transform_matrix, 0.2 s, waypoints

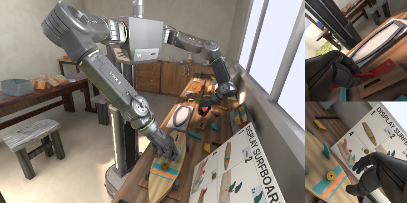R 501 -308 140, 0 -1 -100, 87 50 0, 35, tips 13 15 105, 20 63 106, 5 63 105, -9 34 55, -19 34 49. L 435 183 101, -2 8 -100, 94 33 0, 3, tips 11 -29 105, 18 -43 103, 3 -46 105, -11 -46 102, -23 -61 92. Base. Camera 737 -643 517, -61 69 -39, 75 66 2
right matrix: -0.496 0.868 0.005 0.501 0.868 0.496 -0.007 -0.308 -0.009 0.001 -1.000 0.140; gripper: 0.035; thumb: 0.013 0.015 0.105; index: 0.020 0.063 0.106; middle: 0.005 0.063 0.105; ring: -0.009 0.034 0.055; little: -0.019 0.034 0.049
left matrix: -0.329 0.944 -0.022 0.435 0.941 0.330 0.076 0.183 0.079 0.004 -0.997 0.101; gripper: 0.003; thumb: 0.011 -0.029 0.105; index: 0.018 -0.043 0.103; middle: 0.003 -0.046 0.105; ring: -0.011 -0.046 0.102; little: -0.023 -0.061 0.092
base: 0.000 0.000 0.000

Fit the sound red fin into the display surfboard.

right matrix: -0.496 0.868 0.005 0.502 0.868 0.496 -0.008 -0.308 -0.009 0.000 -1.000 0.140; gripper: 0.036; thumb: 0.012 0.015 0.105; little: -0.018 0.034 0.049
left matrix: -0.524 0.851 -0.028 0.434 0.849 0.525 0.063 0.166 0.068 0.009 -0.998 0.128; gripper: 0.000; thumb: 0.011 -0.046 0.099; index: 0.017 -0.035 0.098; middle: 0.003 -0.044 0.104; ring: -0.011 -0.044 0.101
